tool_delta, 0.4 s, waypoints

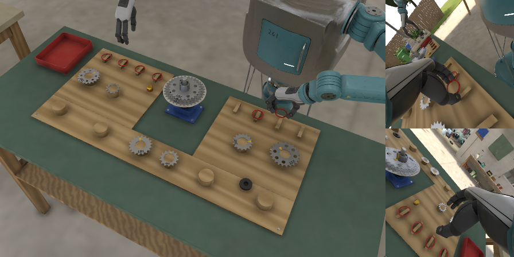R -215 771 1027, -1 100 0, -30 0 -95, 62, tips 15 8 124, 24 85 125, 6 85 125. L 315 887 770, -1 100 0, 85 1 -53, 38, tips 15 -19 124, 24 -71 125, 6 -72 125. Base. Camera 960, 1 79 62, 100 -2 0

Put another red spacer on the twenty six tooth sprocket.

R499500500500500500501t500499500i501500500m500500500 L455373436492499488485t500497499i500502499m500501500 B500500500
